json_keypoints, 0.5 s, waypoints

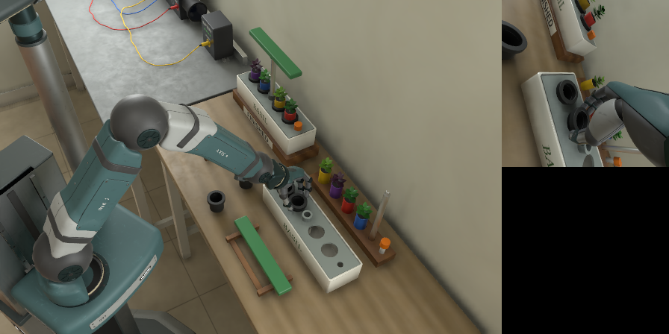R 316 519 93, 32 -2 -95, 5 100 0, 45, tips 16 16 125, 21 77 126, 4 77 125. Base. Camera 661 -203 1154, -37 54 -76, 82 57 0
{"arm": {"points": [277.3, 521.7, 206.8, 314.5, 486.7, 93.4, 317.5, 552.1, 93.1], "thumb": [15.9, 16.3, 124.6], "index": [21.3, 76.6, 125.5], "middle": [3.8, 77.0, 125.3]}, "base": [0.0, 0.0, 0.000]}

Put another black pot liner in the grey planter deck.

{"arm": {"points": [277.1, 521.7, 201.6, 314.3, 485.8, 88.2, 317.3, 553.3, 87.9], "thumb": [15.9, 14.1, 124.6], "index": [21.4, 78.7, 125.5], "middle": [3.8, 79.0, 125.2]}}
